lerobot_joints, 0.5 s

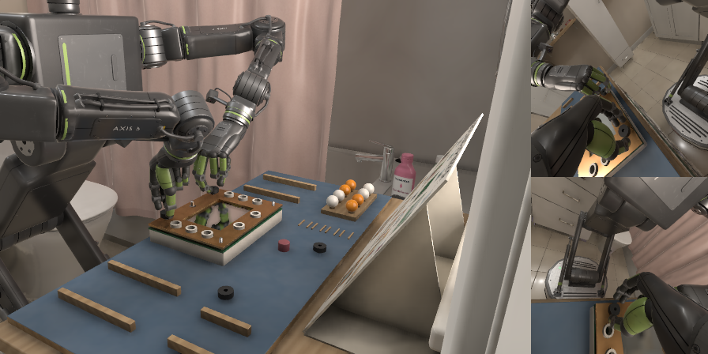R joints 85 34 -95 100 122 -79 -88, 352 -76 74, -1 0 -100, -85 53 0, 28, tips 15 26 124, 24 68 125, 6 69 126, -10 41 65, -21 39 58. L joints 100 45 -116 118 113 -39 -42, 353 74 74, 1 0 -100, 15 99 0, 27, tips 15 -26 124, 24 -68 126, 6 -68 126, -10 -40 66, -21 -39 59. Torso joints 359. Base. Camera 894 -661 423, -46 82 -34, 87 50 3
{"right_j1.pos": 84.5, "right_j2.pos": 33.6, "right_j3.pos": -95.0, "right_j4.pos": 99.5, "right_j5.pos": 121.6, "right_j6.pos": -79.4, "right_j7.pos": -87.5, "right_grip.pos": 29, "right_thumb_x.pos": 15.0, "right_thumb_y.pos": 25.7, "right_thumb_z.pos": 124.3, "right_index_x.pos": 23.8, "right_index_y.pos": 68.2, "right_index_z.pos": 125.5, "right_middle_x.pos": 6.3, "right_middle_y.pos": 68.8, "right_middle_z.pos": 125.8, "right_ring_x.pos": -9.8, "right_ring_y.pos": 40.6, "right_ring_z.pos": 64.8, "right_little_x.pos": -21.3, "right_little_y.pos": 38.6, "right_little_z.pos": 58.3, "left_j1.pos": 100.4, "left_j2.pos": 44.7, "left_j3.pos": -115.8, "left_j4.pos": 118.0, "left_j5.pos": 112.5, "left_j6.pos": -39.2, "left_j7.pos": -41.7, "left_grip.pos": 29, "left_thumb_x.pos": 15.0, "left_thumb_y.pos": -25.7, "left_thumb_z.pos": 124.1, "left_index_x.pos": 23.9, "left_index_y.pos": -68.0, "left_index_z.pos": 125.8, "left_middle_x.pos": 5.9, "left_middle_y.pos": -68.3, "left_middle_z.pos": 125.6, "left_ring_x.pos": -9.9, "left_ring_y.pos": -39.9, "left_ring_z.pos": 65.9, "left_little_x.pos": -21.2, "left_little_y.pos": -38.9, "left_little_z.pos": 59.4, "t1.pos": 358.6, "forward.pos": 0.0, "left.pos": 0.0, "turn_left.pos": 0.0}

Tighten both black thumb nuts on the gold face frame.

{"right_j1.pos": 86.3, "right_j2.pos": 22.8, "right_j3.pos": -97.6, "right_j4.pos": 92.5, "right_j5.pos": 120.4, "right_j6.pos": -95.6, "right_j7.pos": -112.1, "right_grip.pos": 29, "right_thumb_x.pos": 15.1, "right_thumb_y.pos": 26.0, "right_thumb_z.pos": 124.4, "right_index_x.pos": 23.7, "right_index_y.pos": 67.5, "right_index_z.pos": 125.4, "right_middle_x.pos": 6.3, "right_middle_y.pos": 68.9, "right_middle_z.pos": 125.7, "right_ring_x.pos": -9.8, "right_ring_y.pos": 40.6, "right_ring_z.pos": 65.5, "right_little_x.pos": -21.4, "right_little_y.pos": 38.8, "right_little_z.pos": 59.6, "left_j1.pos": 100.5, "left_j2.pos": 48.3, "left_j3.pos": -117.2, "left_j4.pos": 131.1, "left_j5.pos": 64.8, "left_j6.pos": -36.6, "left_j7.pos": 27.8, "left_grip.pos": 29, "left_thumb_x.pos": 14.8, "left_thumb_y.pos": -25.6, "left_thumb_z.pos": 124.1, "left_index_x.pos": 23.9, "left_index_y.pos": -68.0, "left_index_z.pos": 125.8, "left_middle_x.pos": 5.9, "left_middle_y.pos": -68.3, "left_middle_z.pos": 125.6, "left_ring_x.pos": -9.9, "left_ring_y.pos": -40.0, "left_ring_z.pos": 66.2, "left_little_x.pos": -21.0, "left_little_y.pos": -39.5, "left_little_z.pos": 58.6, "t1.pos": 359.4, "forward.pos": 0.1, "left.pos": 0.0, "turn_left.pos": 0.0}
